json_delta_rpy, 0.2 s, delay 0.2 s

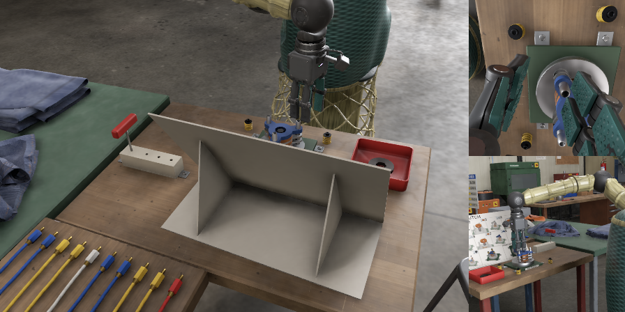R 703 96 124, 0 0 -100, 95 -30 0, 46. Camera 1534 289 658, -71 -34 -62, -38 92 -7

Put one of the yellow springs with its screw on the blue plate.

{"arm": {"position": {"x": -12.8, "y": 13.3, "z": -20.5}, "rotation": {"roll": 0.3, "pitch": -0.1, "yaw": -4.2}}}
